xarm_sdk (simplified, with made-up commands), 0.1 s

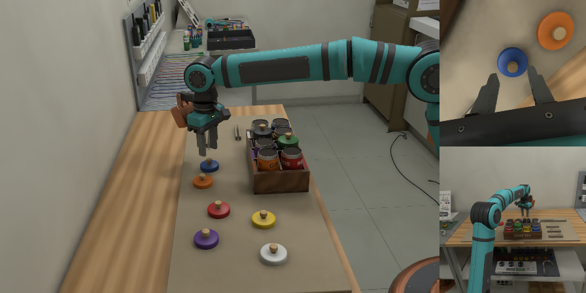R 859 13 927, 0 0 -100, 33 94 0, 42. Camera 497 961 1466, 29 -84 -47, -95 -30 -5
arm.set_servo_cartesian([858.7, 13.2, 926.8, -180.0, 0.0, 160.7])
arm.set_gripper_position(326)

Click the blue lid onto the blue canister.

arm.set_servo_cartesian([858.6, 13.6, 909.0, -179.9, -0.1, 160.7])
